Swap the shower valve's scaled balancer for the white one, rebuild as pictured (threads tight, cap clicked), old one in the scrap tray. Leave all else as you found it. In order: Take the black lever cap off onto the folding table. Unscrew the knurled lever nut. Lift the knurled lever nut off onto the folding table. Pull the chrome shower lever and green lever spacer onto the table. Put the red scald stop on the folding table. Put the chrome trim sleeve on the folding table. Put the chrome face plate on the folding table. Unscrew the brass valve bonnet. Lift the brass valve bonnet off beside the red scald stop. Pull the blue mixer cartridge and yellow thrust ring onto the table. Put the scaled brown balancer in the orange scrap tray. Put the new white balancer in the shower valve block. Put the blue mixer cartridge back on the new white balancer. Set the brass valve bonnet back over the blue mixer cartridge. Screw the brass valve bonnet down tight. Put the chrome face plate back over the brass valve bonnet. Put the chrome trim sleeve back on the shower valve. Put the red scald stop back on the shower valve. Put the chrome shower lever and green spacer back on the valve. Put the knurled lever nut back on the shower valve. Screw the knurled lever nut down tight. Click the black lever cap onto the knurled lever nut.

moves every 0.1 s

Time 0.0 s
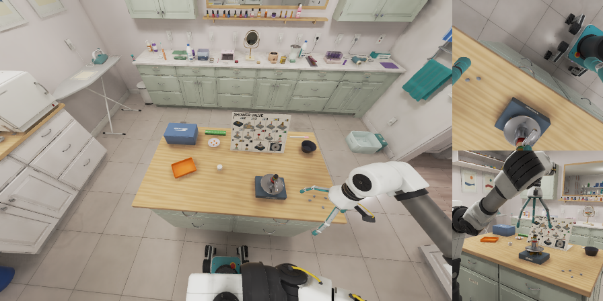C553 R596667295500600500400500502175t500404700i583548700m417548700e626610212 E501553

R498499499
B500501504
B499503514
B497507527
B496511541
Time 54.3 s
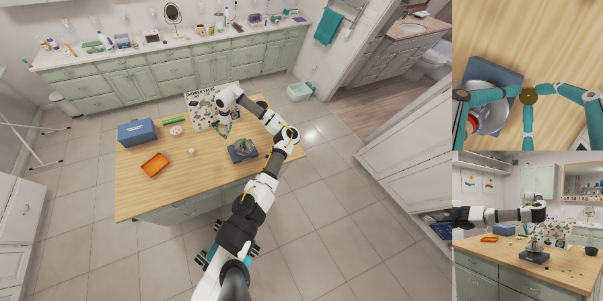C559 R496702400500600500479500598023t500484699i516509699m484510699e572649356 E441558

R458553509501513501500i485493495
R467557506501513500500
R475557504501513500500
R483554503500513500500
R490548501500513501500
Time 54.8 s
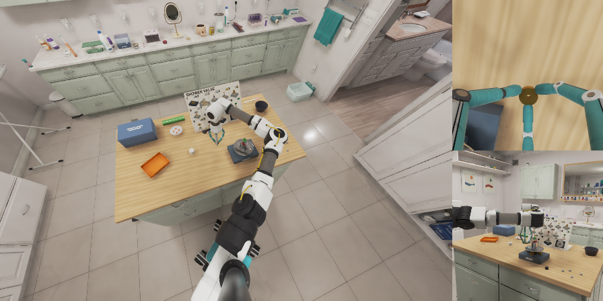C559 R484726404501600500498500600023t500484699i516510699m484510699e563659362 E441558

R494541500500513501500
R497533499501512501500
R499523499501508500500
R500515499
R500508498
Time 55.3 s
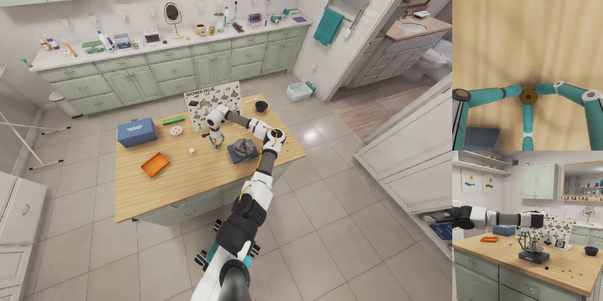C559 R483738404500600500510500599023t500484699i516510699m484510699e561661362 E441558

hold
hold
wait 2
R500498499500501500500t500505499i492497498m508496498
R500498499500502500500t500501500i500500501m500500501
Rt500499500i501500500m499500500
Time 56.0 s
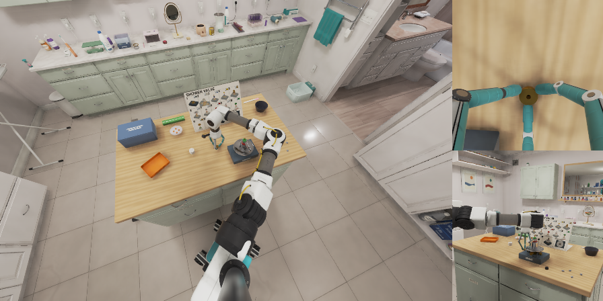C559 R482739404500600500511500599024t500483700i516510700m483510700e561662362 E441558

R500496499t500498500i501501500m499501500
R501490498t500498500i502501499m499501499
R501481498t500497499i502501499m498501499
R503464498500503501500t500491500i507504500m493504500
R505449497500507501500t500487500i510505500m490505500
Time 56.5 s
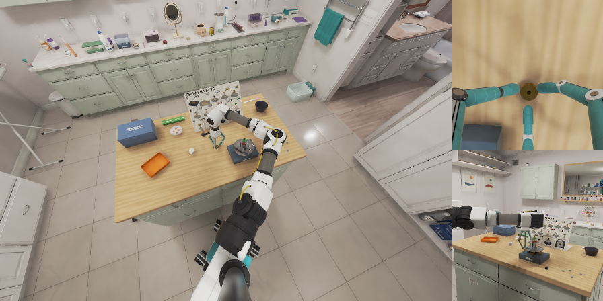C559 R483734404500600500513500599033t500478699i520512699m480512699e562661362 E441558

R510439496500510500500i508504500m492504500
R516436494500512500500m496502500
R523438493500513500500
R530440491500513500500
R538446488500513499500
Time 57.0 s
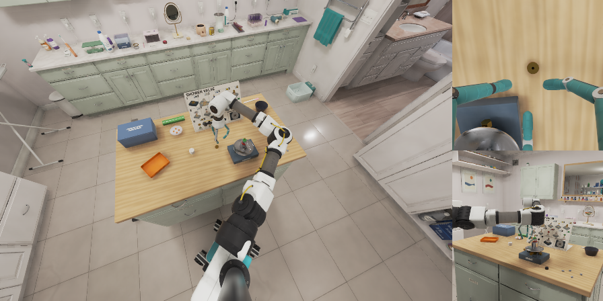C559 R490709402499600500529500596051t500468700i528516699m472516699e567654359 E441558

R543450487500513499500e530476480
R549456486500513499500
R553462485499513500500
R558470484499513500500e541463460
R559476483499513500500e541460454
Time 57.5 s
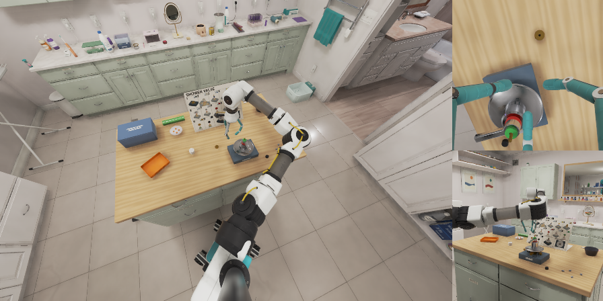C559 R510692397500600501546500589051t500468700i528516699m472516699e581642348 E441558

R557484484500513500500
R551494485500513500500
R538508489500513500500
R524519493499512500500
R511523496499508500500
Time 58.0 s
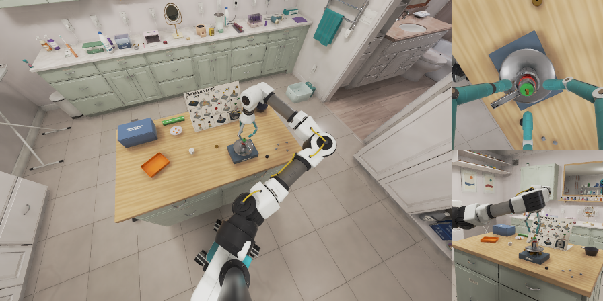C559 R528691392500600501562500579051t500468700i528516699m472516699e594632332 E441558

R504522498
R501514499500502500500
R500507498
hold
hold
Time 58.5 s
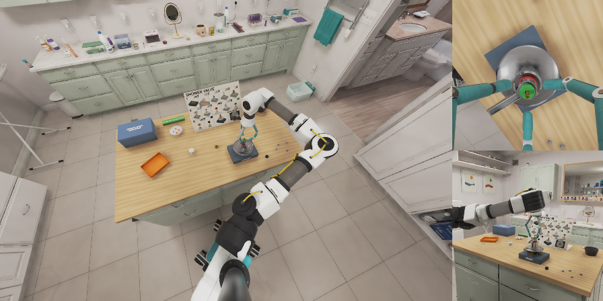C559 R530697392500600500565500576051t500468700i528516699m472516699e595632330 E441558

hold
R499505499500498500500t500503500i498499500m502499500
R499511499500496500500t500505500i496498500m504498500
R498515499500495500500t500505500
R499513499500495500500t500505500i496498500m504498500
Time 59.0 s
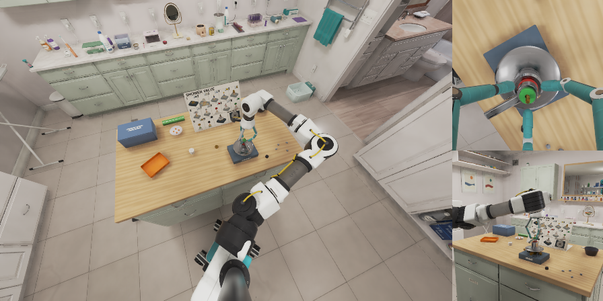C559 R529701392500600500562500578043t500473700i524514699m476514699e595632330 E441558

R499508498501496500500t500505500i496498500m503498500
R500503498t500505500i496498500m503498500
Rt500505500i496498500m503498500
Rt500505500i496498500m503498500
Rt500505500i497498500m503498500
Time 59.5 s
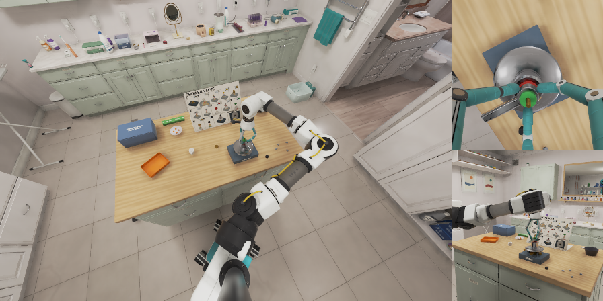C559 R529703392500600500560500580030t500480700i519511699m480512699e595633330 E441558

Rt500501500i496498500m503498500
Rt500499500i501500500m504498500
R500497499t500508497i492495497m508495497
R500491499t500517494i482489493m517490493
R500481499t500520493i477487491m520488492
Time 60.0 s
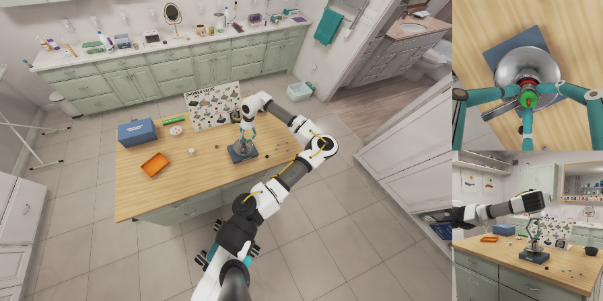C559 R529702392500600500560500580026t500482699i518510699m482510699e595633330 E441558

R500468499t500515496i482489494m516490494
R500457499m517490494e495498505
R499447502500504500500e491494508
R498441506499507500500t500515495i481488493m518490493e486479507
R495441517499510500500t500517494i478487491m521488492e476462509
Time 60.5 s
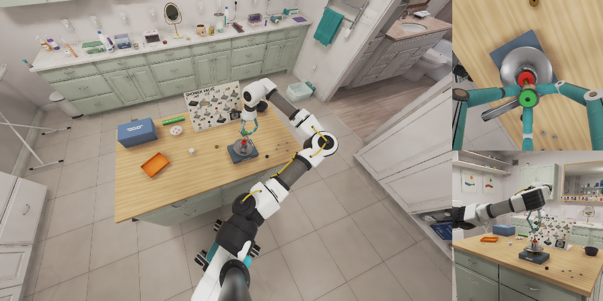C559 R529682393500600500564500577026t500483699i517511699m482511699e593629331 E441558

R492446530500511500500t500519493i476485490m523487491e467454512
R487464544500511500500t500520493i475484489m524486490e460463521
R484485553501511500500t500519493e458481530
R484512555501511500500m524485490
R487532552501511500500
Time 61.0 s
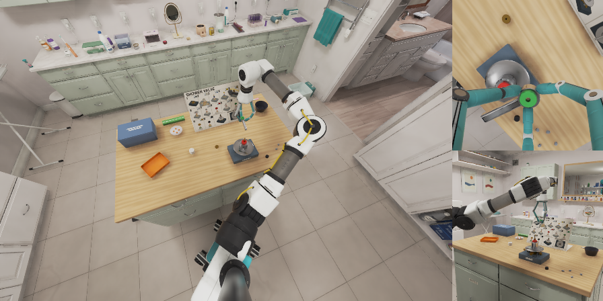C559 R524674413500600499575501566025t500483698i517511699m483511699e578616340 E441558

R490548544501511500500
R492557536501511500500
R493562528501511500500
R494565522501511500500
R495567516501511500500
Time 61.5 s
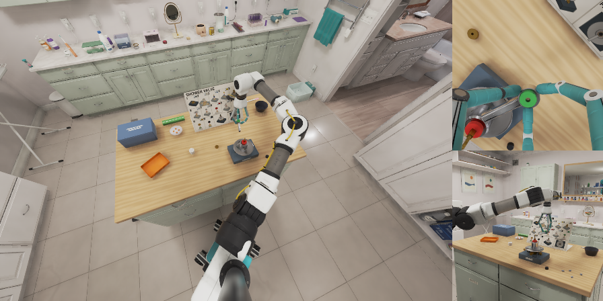C559 R521698427500600499585501553025t500483698i517511699m483511699e571626351 E441558

R496568512501511500500
R498566508501511500500
R498562505501511500500
R499556503501511500500
R500549501501511500500
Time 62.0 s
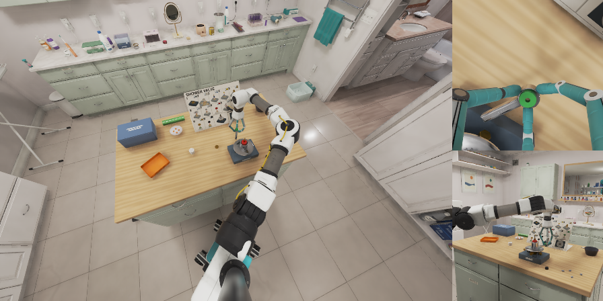C559 R520725430500600500592500539025t500483698i517511699m483511699e569638355 E441558

R500540500501511500500
R500532499501510500500
R500523498500507500500
R500515498500504500500
R501507498t500518494i474485489m525486489
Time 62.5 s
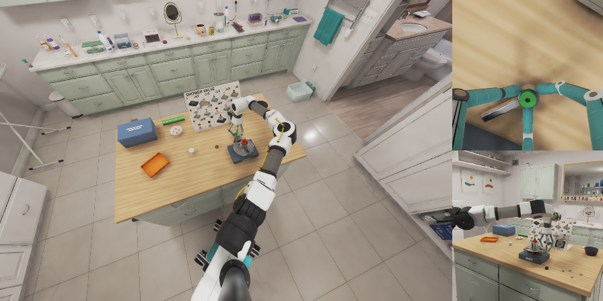C559 R520737431500600500596500529025t500483698i517511699m483511699e568643357 E441558

hold
hold
R500498498
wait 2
R500498498500501500500t500509497i487492495m513493495
Rt500501500i500500501m500500501
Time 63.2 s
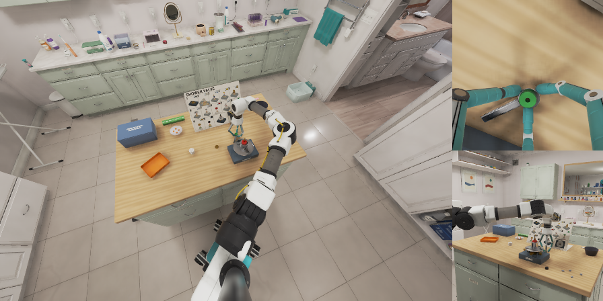C559 R520738431500600500596500528026t500483698i517511699m482511699e568644357 E441558

Rt500499500i501500500m499500500
R501495498t500498500i501501500m499501500
R501485498i501501499m499501499
R501471498t500498500i502501500m498501500
R501453496501504501500t500490500i507504500m493504500
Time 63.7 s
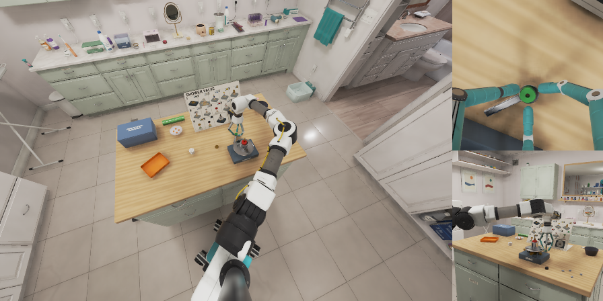C559 R520733431500600500596500528032t500480699i520513699m480513699e568642357 E441558

R502439494501508501500t500487500i509504500m491504500
R503431488500512500500i507503500m493503500
R504429483500513500500t500495500
R506432475499514500500t500499501
R508434467500514500500
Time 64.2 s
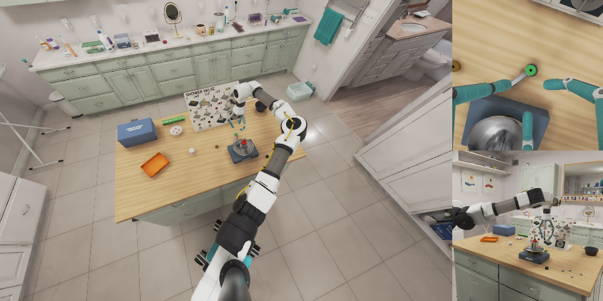C559 R521706425500600500599500511052t500467699i528516699m472516699e571628351 E441558

R512441457500515500500
R514448449499514500500
R516460442499514500500
R517471438499514500500
R516487439499515500500
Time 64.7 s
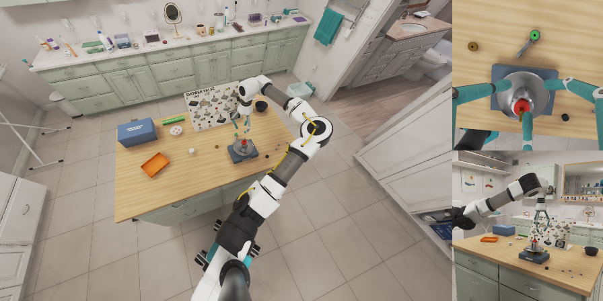C559 R527688404500600501600500490052t500467700i528516699m472516699e581613334 E441558

R514500445499515500500
R510516462499514500500
R506528478499513500500
R502532491499510500500
R500528497
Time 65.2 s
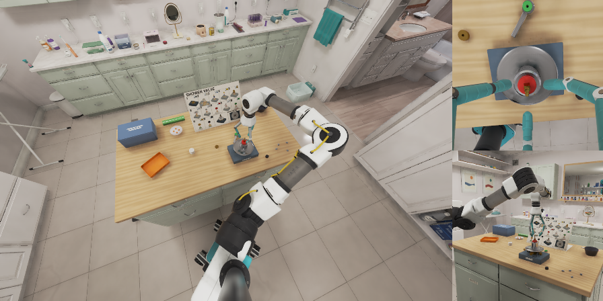C559 R530696392500600501596500472052t500467700i528516699m472516699e588609324 E441558

R500518499
hold
hold
hold
hold
R499505498t500505500i496498501m503498501
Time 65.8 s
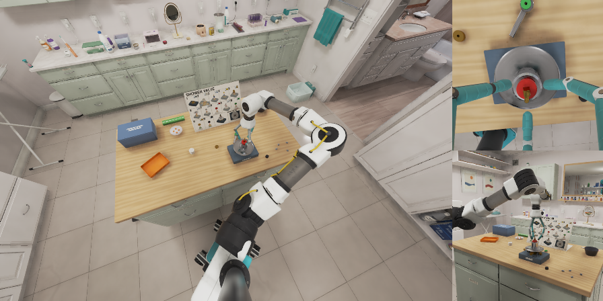C559 R530700392500600500596500471052t500467700i528516699m472516699e588610325 E441558

R498512499
R498515499t500505500i496497500m504498500
R499513499t500505500i495497500m505497500
R500508499t500505500i495497500m505497500
Rt500505500i495497500
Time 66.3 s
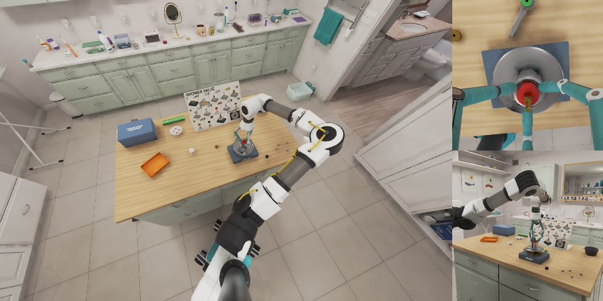C559 R529705392500600500596500471035t500476700i521512700m479512700e588612326 E441558

Rt500505500i495497500m505497500
Rt500505500i495497500m505497500
Rt500501500i499499500m505497500
Rt500505498i493496497m506496497
Rt500511496i486492494m513493495
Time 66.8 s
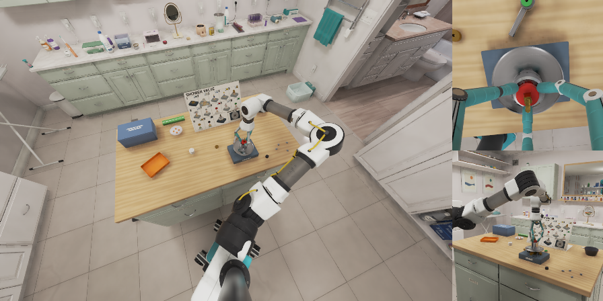C559 R529705392500600500596500471030t500479700i519511700m481511700e588612326 E441558

R500498498m512493495
R500493498i487492496
R500487498
R500478499m513493496
R500470499
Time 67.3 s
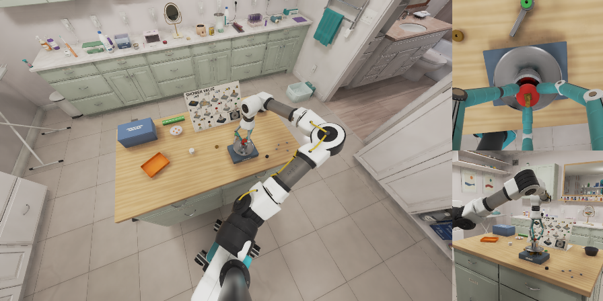C559 R530701392500600500596500471029t500480699i518511700m481511699e588611325 E441558

R500464499
R501463499
R510467506500504500500
R520476514500508500500
R534491525499511501500
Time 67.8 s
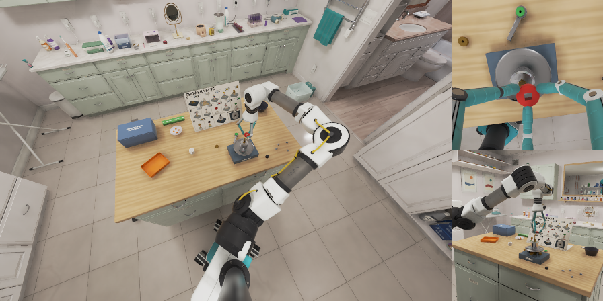C559 R533688395500600500594500466029t500480699i518511700m481511699e587608323 E441558

R544505532500512501500
R548519535500512500500
R548530535500512499500
R543539531500513499500
R538547528501513499500
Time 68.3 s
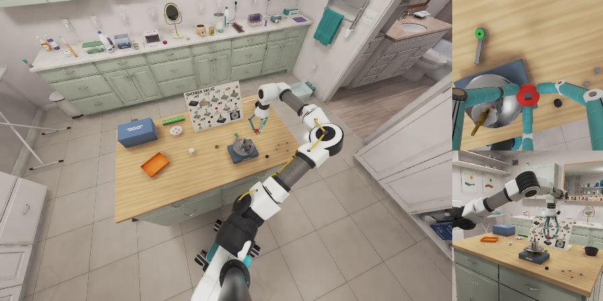C559 R552699409499600499587500450029t500480699i518511700m481511699e588613326 E441558

R531553523501513499500t500510497i485491495m515492495
R525557518501512499500t500511497i484491494
R519558514501512500500t500512497i482490494m517491494
R514557509501512500500t500513496i481489493m518490493
R509551505501513500500
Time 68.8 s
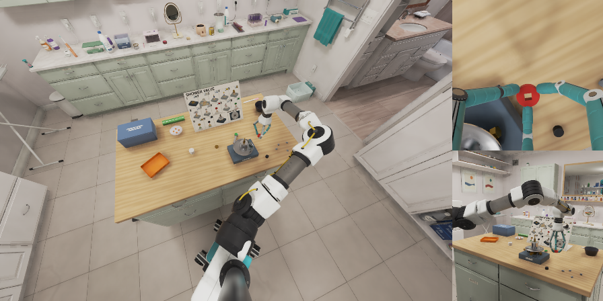C559 R562723416499600499576500435028t500480699i518511699m482511699e588622333 E441558

R505545502501513499500
R502537501501513499500
R501530500501512499500
R500521499e499515509
R500514498500504500500e500514507
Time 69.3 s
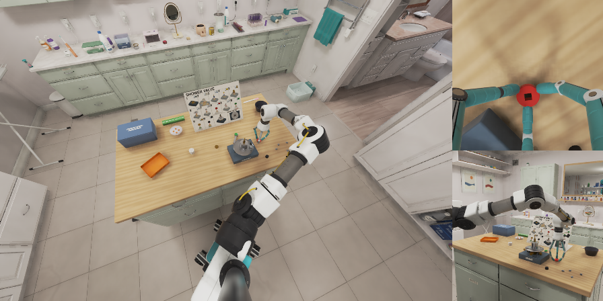C559 R563737417500600500565500424028t500481699i518511699m482511699e587627337 E441558

R500507498e500512506
R500503499e498507505
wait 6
R499500499
hold
hold
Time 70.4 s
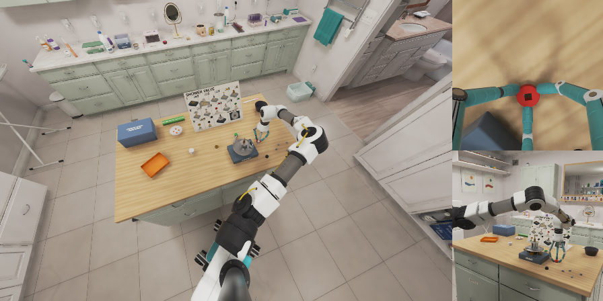C559 R562739417500600500565500424028t500481699i518511699m482511699e587629338 E441558

R500499499500501500500t500509497i486492495m514493495
Rt500503499i495497499m505498499
Rt500499500i501500500m499500500
R500498499t500499500i501501500m499501500
R500492499t500498500i502501500m499501500
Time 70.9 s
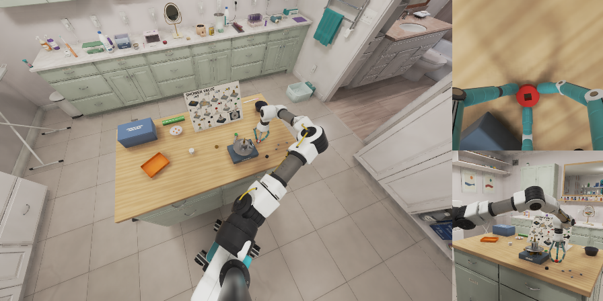C559 R563739417500600500564500423032t500479699i519512699m479512699e587629338 E441558

R499482499t500498500i502501500m498501500
R498463498501503500500t500494500i505503500m496502500
R497446496500507500500t500489500i510505500m491505500
R494433493500511500500t500485501i513507500m487508500
R490429490500512500500t500485501i513507500m488507500
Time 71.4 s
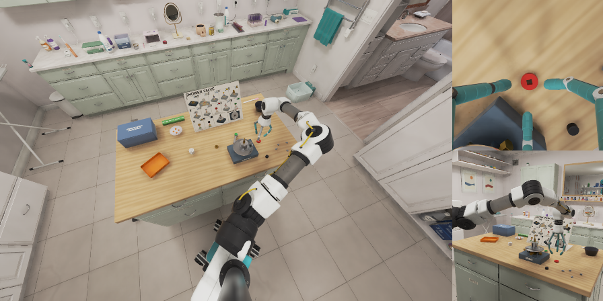C559 R562724416500600500559500419053t500467699i529517700m471517700e587622334 E441558

R484430486500512500500
R479432482500512501500
R472437476499513501500e495475486
R466443472499513500500
R458452466499513500500
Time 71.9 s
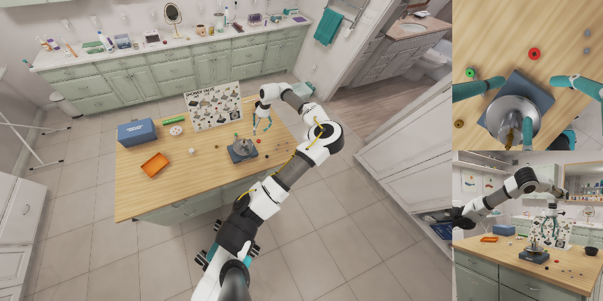C559 R551695408500600500542500409072t500457700i537521700m464521700e585609326 E441558

R453462463499512500500
R450475460500512501500
R451489461500512501500e495490494
R461506468500513501500e501504502
R473520477499513501500e503511508
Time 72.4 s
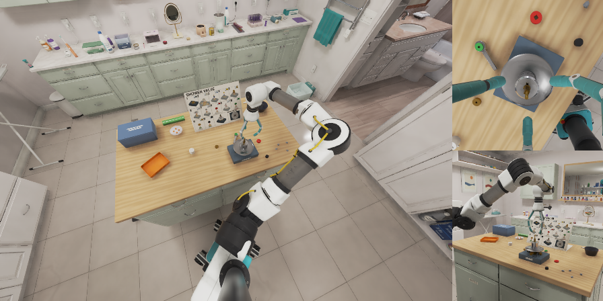C559 R532689394500600501525501403072t500457700i537521700m464521700e583600320 E441558

R486535488499512501500e503513512
R494542494499511501500e501513514
R498541498500508500500
R500532499500505500500
R500519498
